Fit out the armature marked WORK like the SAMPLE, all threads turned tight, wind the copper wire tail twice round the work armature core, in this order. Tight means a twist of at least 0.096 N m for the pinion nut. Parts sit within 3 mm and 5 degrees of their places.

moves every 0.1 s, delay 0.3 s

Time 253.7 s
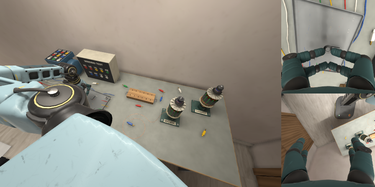C554 R609513208500600500426500567112t519434631i519566631m481566631r481434631e566495158 L413640350499600501520500598010t519513609i519486609m481493608r481507608e392545288 E542554

L576469487
L576469486
L576468486
L576468486
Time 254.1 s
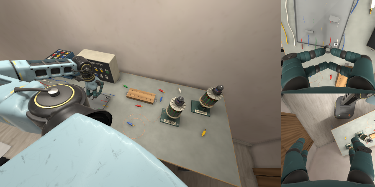C554 R609512208500600500426500567112t519434631i519566631m481566631r481434631e566495158 L439629345499600501520500598010t519513609i519486609m481493608r481507608e393544292 E542554

L576468486
L575469486
L575469486
L576469486
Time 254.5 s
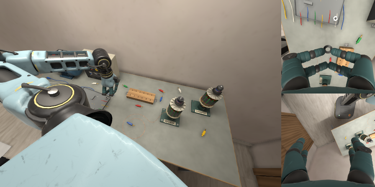C554 R609512208500600500426500567112t519434631i519566631m481566631r481434631e566495158 L466617341499600501520500598010t519513609i519486609m481493608r481507608e399546308 E542554

Re500499500 L576471485e562504556
L576474482
L575477480
L575481477
